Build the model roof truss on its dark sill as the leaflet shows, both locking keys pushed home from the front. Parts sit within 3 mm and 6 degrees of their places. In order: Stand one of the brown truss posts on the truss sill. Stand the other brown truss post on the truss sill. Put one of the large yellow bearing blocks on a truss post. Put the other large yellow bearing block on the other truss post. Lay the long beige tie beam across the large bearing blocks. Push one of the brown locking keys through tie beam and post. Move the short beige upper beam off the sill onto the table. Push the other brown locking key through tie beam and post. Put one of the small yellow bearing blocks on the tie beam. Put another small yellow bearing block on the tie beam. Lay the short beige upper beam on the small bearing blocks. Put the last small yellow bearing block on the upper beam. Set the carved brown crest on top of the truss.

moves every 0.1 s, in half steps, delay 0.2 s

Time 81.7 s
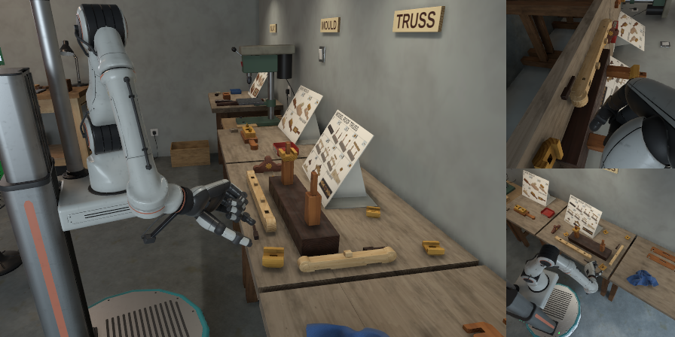C522 R494629449582557493509499600051t521517676i521616678m509562605r486557594l470555584e411502469

hold
hold
R500500503
R500500506
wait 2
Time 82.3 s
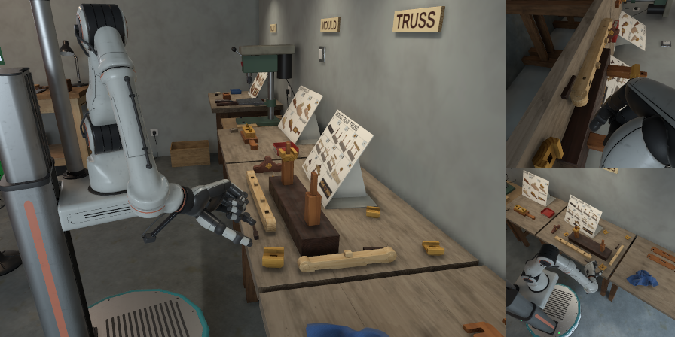C522 R494629449582557493509499600051t521517676i521616678m509562605r486557594l470555584e411502470

hold
R508508500t500503500i500498500
R518518498t501509500i501492500m500500498r500501498l500500499
R527530498499502501500t500503500i500498500m500501500r500501500l500501500
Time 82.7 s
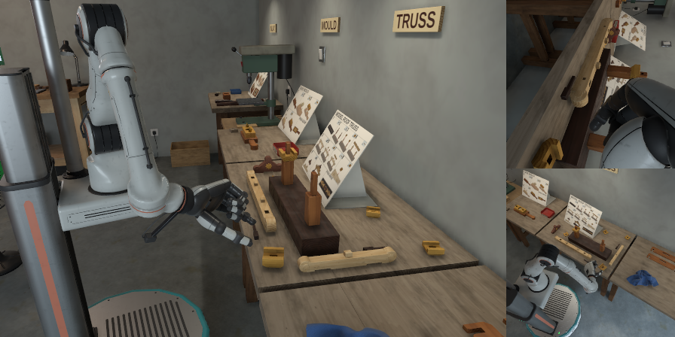C522 R494629450582557493509499600050t521517676i521616678m509562605r486557594l470555584e412503469

R532538495t500499500i500499500m500500501l500500501
R537544496i500502500r500500501l500500501
R538546494
R535542497
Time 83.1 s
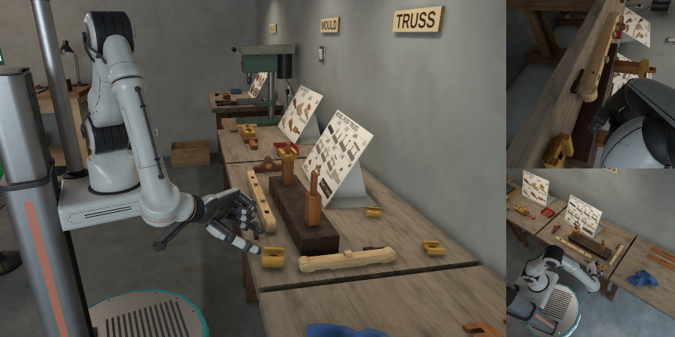C522 R500636449581558492510500599046t521520676i521613678m509562605r486558594l470556585e416506466

R530534498
R523524499
R513516501
R506508503
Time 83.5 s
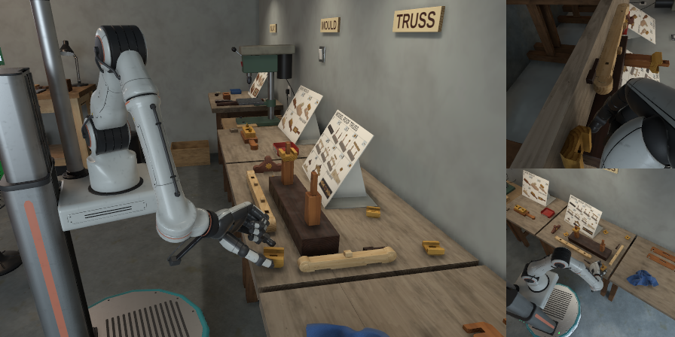C522 R509645447581558492510499599047t521519676i521613678m509562606r486557594l470555585e425515460

hold
hold
hold
hold
Rt500504500i500497500
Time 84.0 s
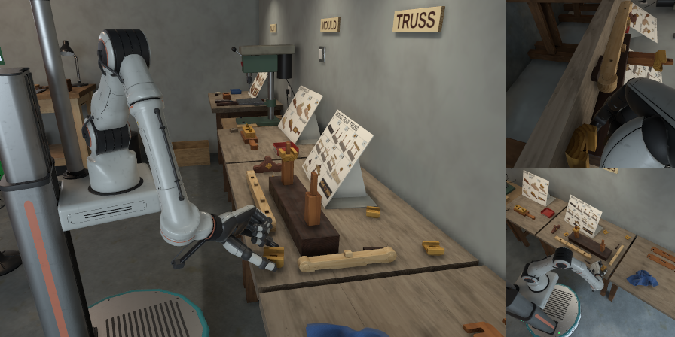C522 R509647448581558492510500599047t521519676i521613678m509562606r486557594l470555585e425516460

Rt500510500i500492500
Rt500513500i500488500
Rt500511500i500489500
Rt500503499i500496499m500500499r500500499l501500499
Rt501508498i501490498m500500496r500500496l501501497
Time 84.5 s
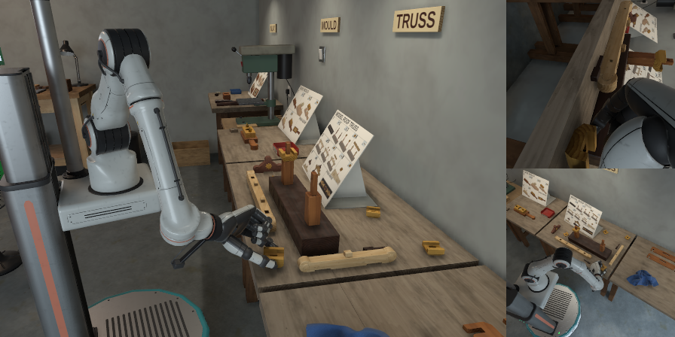C522 R509647448581558492510500599032t521530677i521604678m509562606r486557594l470555585e425516460

Rt502516497i502484497m500499495l501501496
Ri502484497m500500495r500500496l501501496
Rt501519497i502482497m500500495r500500496l501501496
Ri502482496m500500496r499500496
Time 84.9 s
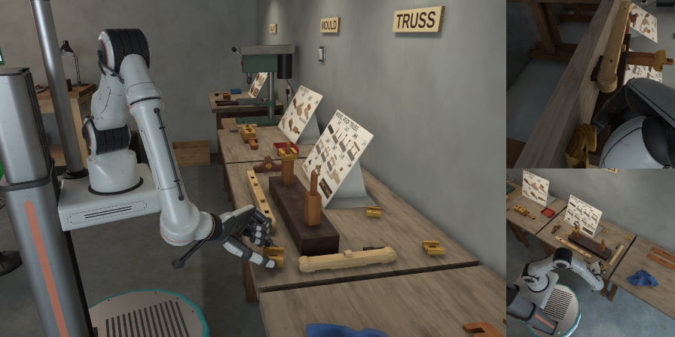C522 R509647448581558492510500599030t522530676i522602678m509561600r486557590l470557581e425516460

Rm500500496r499501496l500500497
Rm500500496r500501496l500500497
Rm500500496r500501496l500501497
R500494500m500500496r500501496l500501497
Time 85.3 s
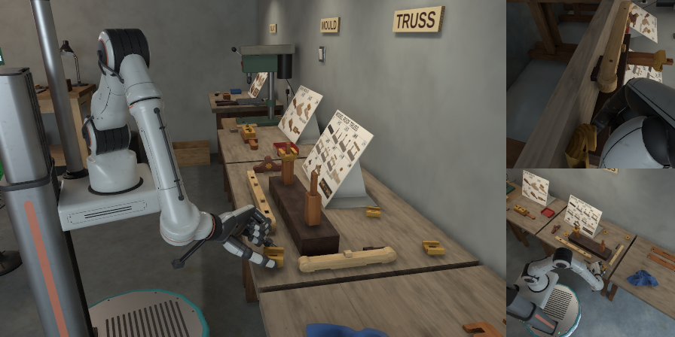C522 R509647448581558492510500599030t521531676i522602678m509561595r486558585l470557576e425516460

R499478501
R500456503501504499500m500502497r499502498l500501498
R503432508503510494500
R507416512504516490500
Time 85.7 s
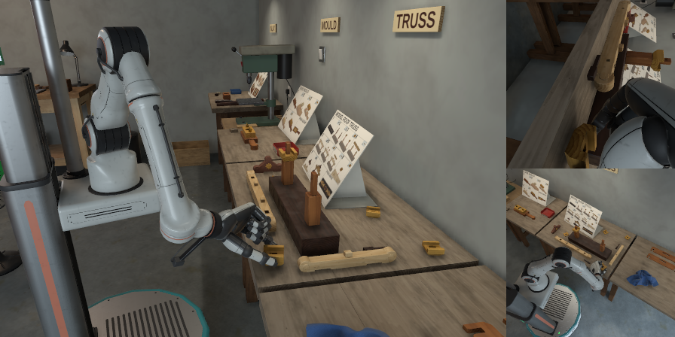C522 R509644448581558492511500599030t521531676i522602678m509562591r486559581l469558574e425515461

R512416517502522486500m500501499r500502499
R516420521501528482500
R516432524499530480500
R518438525497532480500
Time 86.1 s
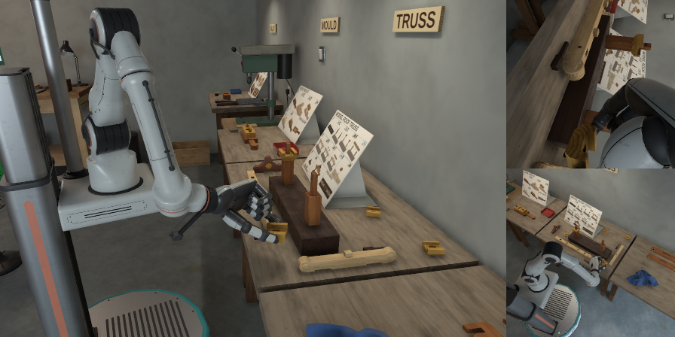C522 R512626450583552481525496597031t521531676i522602678m509564589r486561580l469559572e418504471

R519444526494530480500
R519446526491530480500
R521450528488530483500
R522454529485528486500
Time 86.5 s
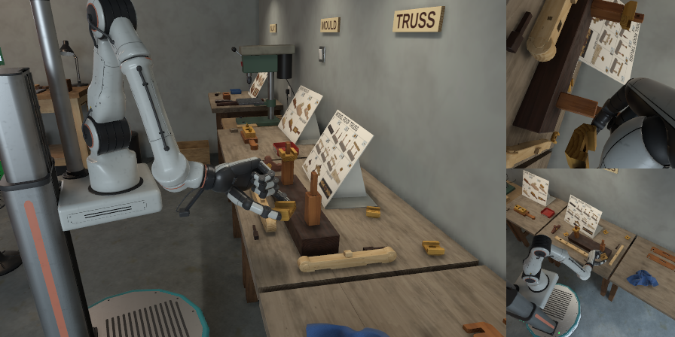C522 R517611454582538457549494587031t521531676i522602678m509564589r486561580l469559572e411495487

R524456528484526488500
R524460528485526489500
R524464528487524493500
R524464528489524495500
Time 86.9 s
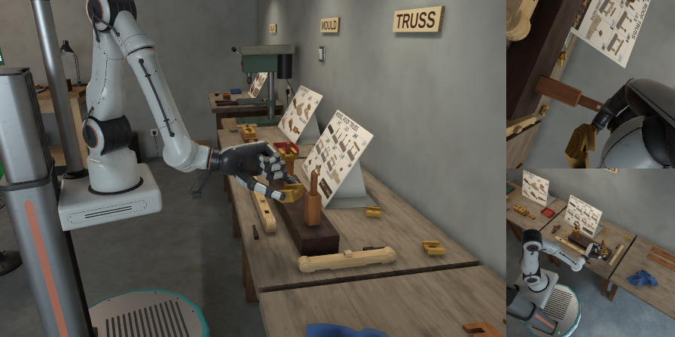C522 R521602458575527440564497577031t521531676i522602678m509564589r486561580l469559572e408492496

R523466525490524496500
R526468525491524497500
R526470525494524500500
R526472525496524502500
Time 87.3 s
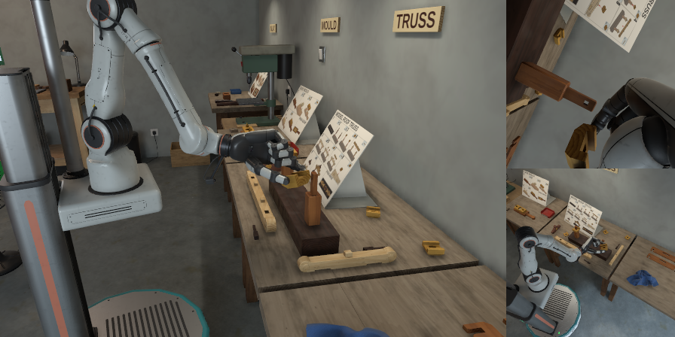C522 R526593463561520423579500562031t521531676i522602678m509564589r486561580l469559572e406490506

R528470526500524503500
R526474525504524504500
R526474525510524504500
R526476525514524505500
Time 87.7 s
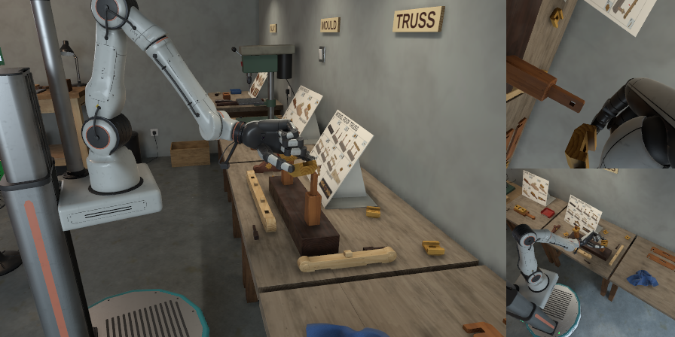C522 R531588468545521413589502546031t521531676i522602678m509564589r486561580l469559572e406490510

R529474524519524506500
R528478523524524506500
R526482522527522506500
R525484520530520506500
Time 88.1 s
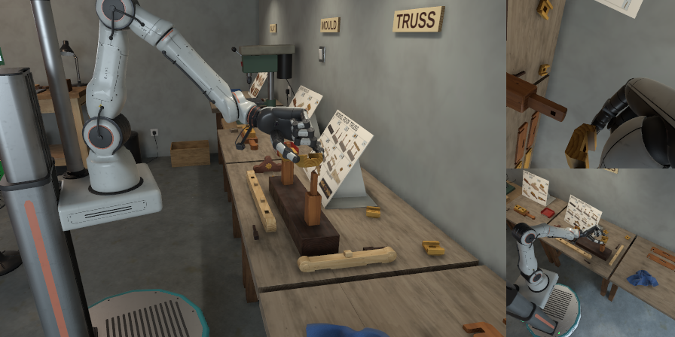C522 R536584472527535410596502529031t521531676i522602678m509564589r486561580l469559572e408490513

R523492519531516505500
R519502515527512503500
R512516508518508501500
R504524504511504500500
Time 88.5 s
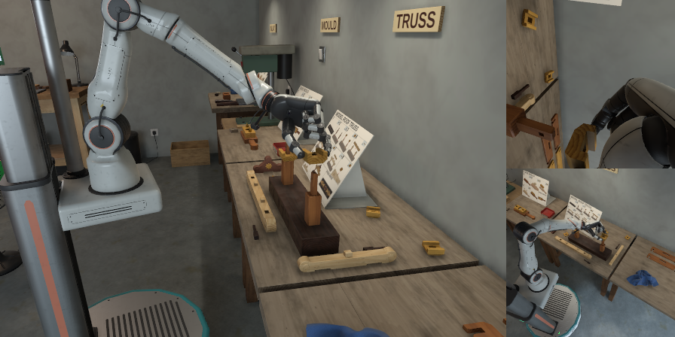C522 R540584477514554417599501517031t521531676i522602678m509564589r486561580l469559572e411491514

R499518501
hold
hold
hold
